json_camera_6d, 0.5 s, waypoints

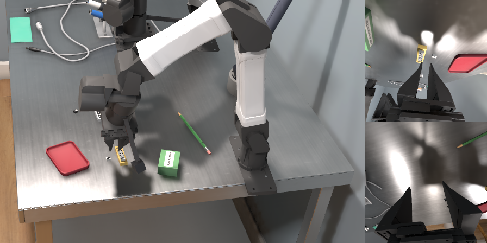R -82 -160 1571, -6 79 62, 22 61 -76, 75. L -154 58 1391, -26 37 89, -95 8 -31, 18. Camera 939, 9 -79 -61
{"right": {"position": [-0.082, -0.160, 1.571], "rotation": [0.974, -0.086, 0.211, 0.219, 0.613, -0.759], "gripper": 0.075}, "left": {"position": [-0.154, 0.058, 1.391], "rotation": [0.193, 0.923, -0.332, -0.946, 0.085, -0.314], "gripper": 0.018}}

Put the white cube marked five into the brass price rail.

{"right": {"position": [-0.082, -0.160, 1.571], "rotation": [0.974, -0.087, 0.212, 0.219, 0.613, -0.759], "gripper": 0.075}, "left": {"position": [-0.169, 0.072, 1.386], "rotation": [0.194, 0.921, -0.337, -0.951, 0.092, -0.297], "gripper": 0.018}}
